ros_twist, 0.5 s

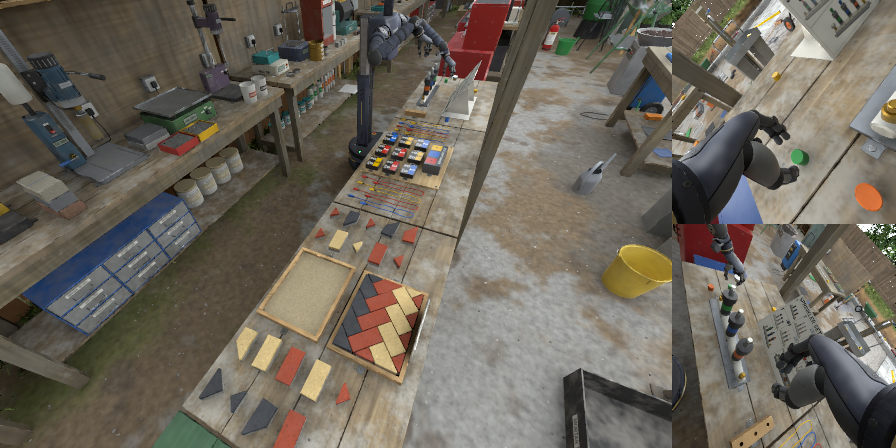R 400 -245 354, 1 1 -100, 73 69 1, 22, tips 15 29 124, 23 66 125, 6 65 125, -10 40 66, -22 39 60. L 516 318 62, 0 0 -100, -93 36 0, 42, tips 15 -18 125, 24 -75 125, 6 -76 125, -10 -40 66, -22 -39 59. Base. Camera 864 -2421 959, -34 60 -72, 89 45 -5

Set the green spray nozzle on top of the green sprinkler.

right_twist: {linear: {x: -0.027, y: -0.228, z: 0.069}, angular: {x: 0.00, y: 0.00, z: 0.00}}
right_gripper: {position: 0.022}
right_thumb: {thumb_x: 0.000, thumb_y: 0.000, thumb_z: 0.000}
right_index: {index_x: 0.000, index_y: 0.000, index_z: 0.000}
right_middle: {middle_x: 0.000, middle_y: 0.000, middle_z: 0.000}
right_ring: {ring_x: 0.000, ring_y: 0.000, ring_z: 0.000}
right_little: {little_x: 0.000, little_y: 0.000, little_z: 0.000}
left_twist: {linear: {x: 0.001, y: -0.001, z: -0.002}, angular: {x: 0.00, y: 0.00, z: 0.00}}
left_gripper: {position: 0.042}
left_thumb: {thumb_x: 0.000, thumb_y: 0.000, thumb_z: 0.000}
left_index: {index_x: 0.000, index_y: 0.000, index_z: 0.000}
left_middle: {middle_x: 0.000, middle_y: 0.000, middle_z: 0.000}
left_ring: {ring_x: 0.000, ring_y: 0.000, ring_z: 0.000}
left_little: {little_x: 0.000, little_y: 0.000, little_z: 0.000}
cmd_vel: {linear: {x: 0.000, y: 0.000}, angular: {z: 0.000}}
